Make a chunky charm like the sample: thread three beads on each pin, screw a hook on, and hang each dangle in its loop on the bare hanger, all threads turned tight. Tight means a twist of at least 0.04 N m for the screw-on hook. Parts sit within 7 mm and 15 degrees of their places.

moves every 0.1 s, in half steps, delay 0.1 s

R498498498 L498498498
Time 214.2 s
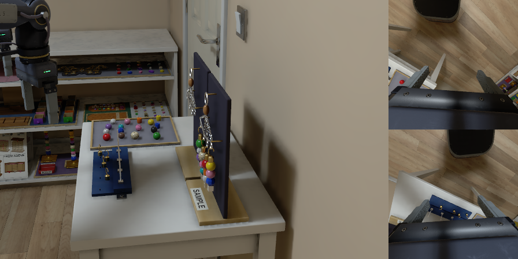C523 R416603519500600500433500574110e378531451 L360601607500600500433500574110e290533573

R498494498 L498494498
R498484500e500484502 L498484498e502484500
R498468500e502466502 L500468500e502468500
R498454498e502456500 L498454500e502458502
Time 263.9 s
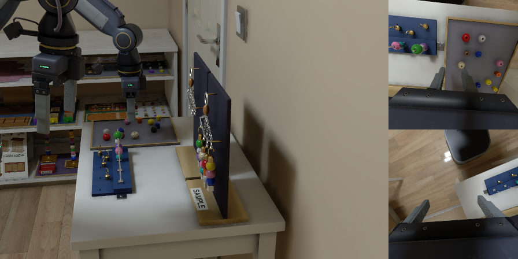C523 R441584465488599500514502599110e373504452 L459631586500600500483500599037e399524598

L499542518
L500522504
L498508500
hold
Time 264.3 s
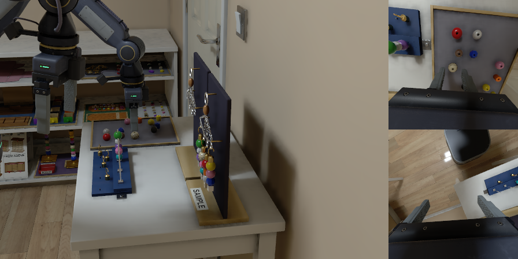C523 R441584465488599500514502599110e373504452 L460640591500600500483500599037e402528600

hold
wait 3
L498498498
hold
hold
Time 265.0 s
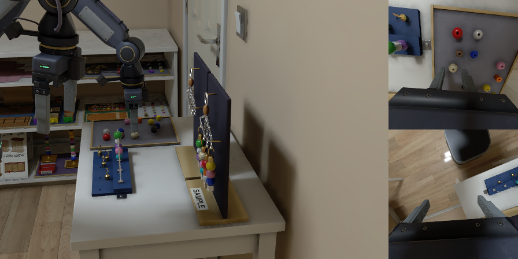C523 R441584465488599500514502599110e373504452 L460640591500600500483500599037e403528600

hold
L498506500
L500514500
L500526502
L498532502
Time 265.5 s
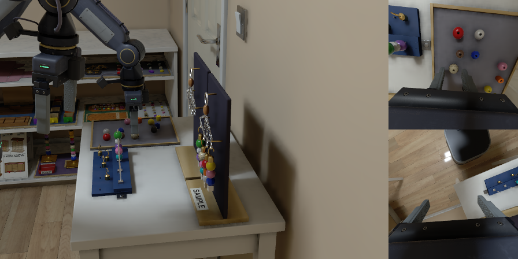C523 R441584464488599500514502599110e373504452 L460642591500600500483500599037e403529600

L498526502
L498518500
hold
hold
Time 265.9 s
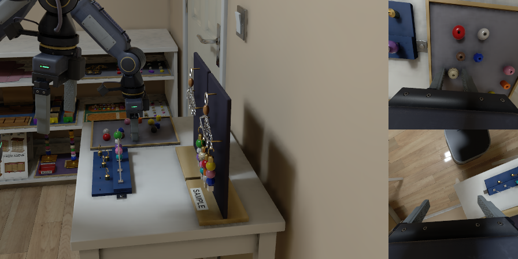C523 R441584465488599500514502599110e373504452 L460647591500600500483500599037e406532600

hold
L498500500500502500482
hold
hold
hold
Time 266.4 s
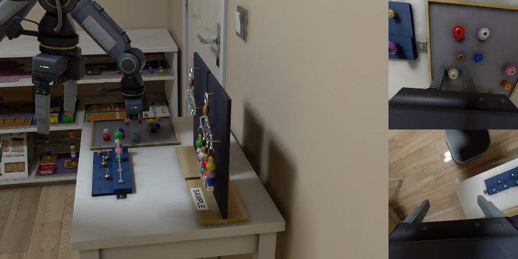C523 R441584464488599500514502599110e373504452 L460648591500600500484500599037e406533600

hold
hold
hold
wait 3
L500486502
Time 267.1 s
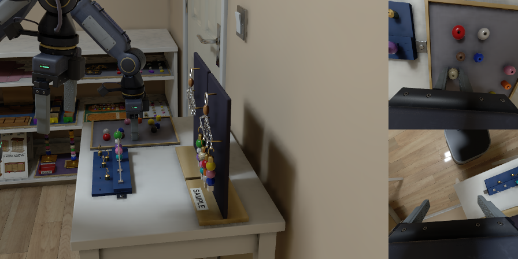C523 R441584464488599500514502599110e373504452 L460648591500600500484500599024e406533600

L498472500
L498450492
L495434482
L493428457
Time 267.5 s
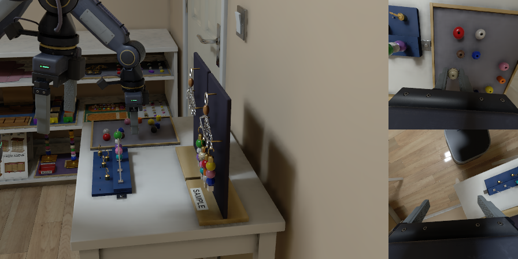C523 R441584465488599500514502599110e373504452 L460640590500600500484500599024e404530600

L490434433500498500500
L489450411
L488466401e494484460
L486480395
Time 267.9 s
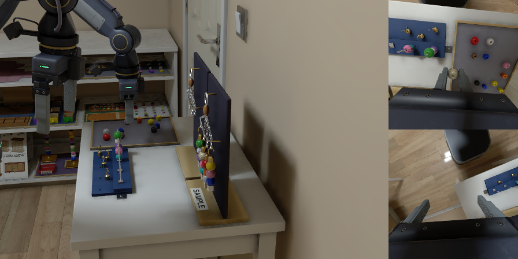C523 R441584464488599500514502599110e373504452 L458628575500600500483500599024e399522594

L484490397
L486496403
L487498417
L491498441
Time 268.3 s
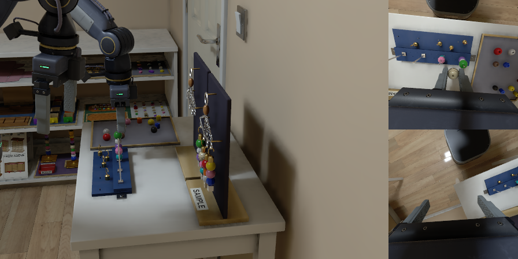C523 R441584464488599500514502599110e373504452 L456626554500600500483500599024e399521583

L494498466
L497498486
hold
hold
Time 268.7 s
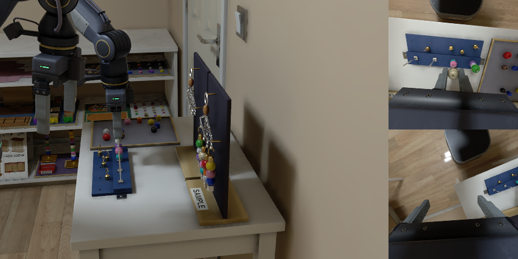C523 R441584464488599500514502599110e373504452 L455626547500600500483500599024e400521578

L498500502
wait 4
L498506502
L498516502
L498526502
L498532502
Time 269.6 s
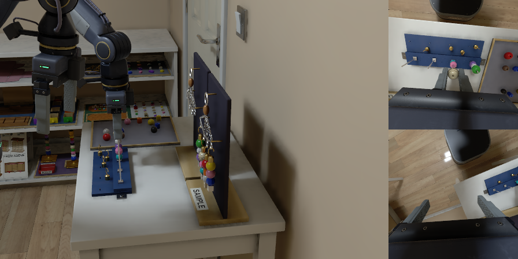C523 R441584464488599500514502599110e373504452 L455628547500600500483500599024e401522578

L498530502
L498524502
L498512502
L498504500
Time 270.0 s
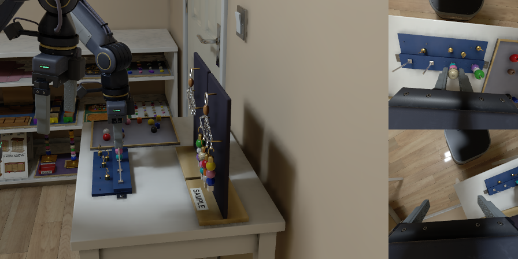C523 R441584464488599500514502599110e373504452 L455634547500600500483500599024e403525577

hold
hold
hold
L498498502500500500510
hold
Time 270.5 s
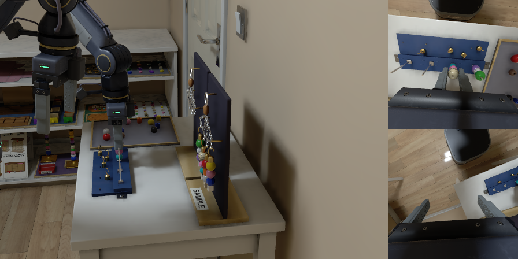C523 R441584464488599500514502599110e373504452 L455635547500600500483500599024e403525577

hold
hold
hold
L498488500
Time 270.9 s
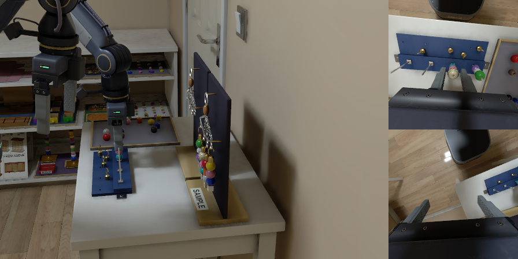C523 R441584464488599500514502599110e373504452 L455635547500600500483500599034e403525577

L498476500
L498464502
L496458506
L491470521
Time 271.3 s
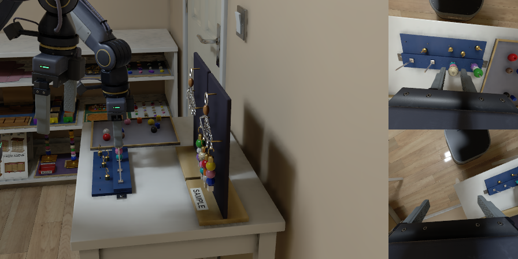C523 R441584464488599500514502599110e373504452 L455631547500600500483500599034e402523578

L485486543
L478496569
L471498586
L464500598
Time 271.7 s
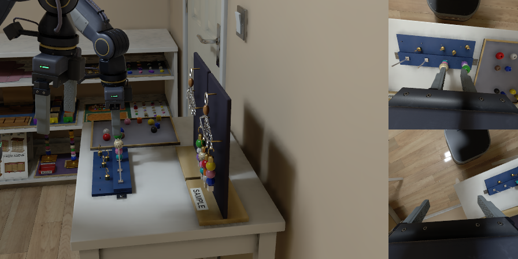C523 R441584464488599500514502599110e373504452 L452627555500600500483500599034e397519583

L464502600
L464506602
L464510600
L466518602
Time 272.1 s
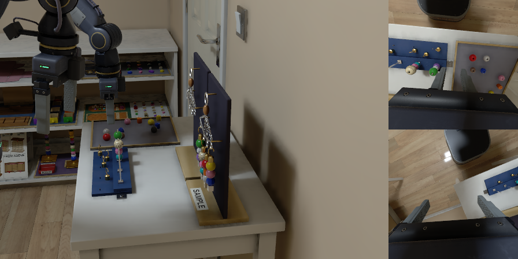C523 R441584464488599500514502599110e373504452 L445627576500600500483500599034e390516595

L468526594
L471538574
L479546553
L488542529
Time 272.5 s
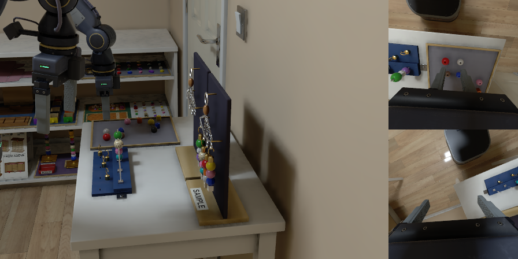C523 R441584465488599500514502599110e373504452 L439633596500600500483500599034e387516604

L495530512
L498514502
hold
hold
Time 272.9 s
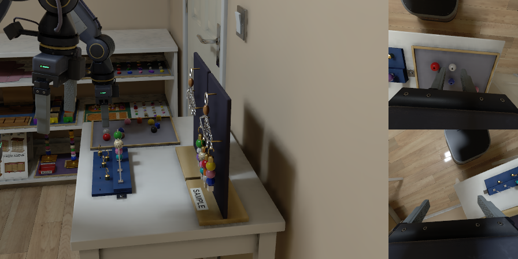C523 R441584465488599500514502599110e373504452 L437640600500600500483500599034e390519606

hold
hold
hold
L500498498
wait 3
L498506500
